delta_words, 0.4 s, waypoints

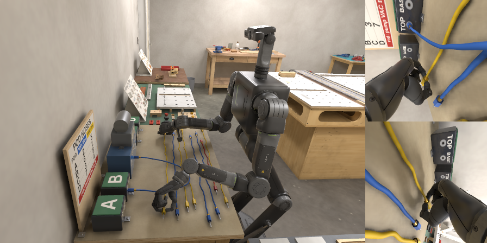R -82 772 1403, -5 72 69, -100 0 -7, 2, tips 19 34 106, 18 58 108, 6 43 67, -10 40 60, -21 40 54. L -43 772 719, 1 72 -69, 100 0 1, 2, tips 18 -35 106, 19 -59 108, 7 -44 67, -9 -40 59, -21 -40 54. Base. Camera 784, 2 43 90, 100 -5 0

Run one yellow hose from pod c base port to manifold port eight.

R up 27 near 2 close 2t500510495i502490494m500500496r500501497l500501497 L up 28 away 3 tipaway 0 close 2t500491496i501510495m500499496r499498497l500499498 B500500500
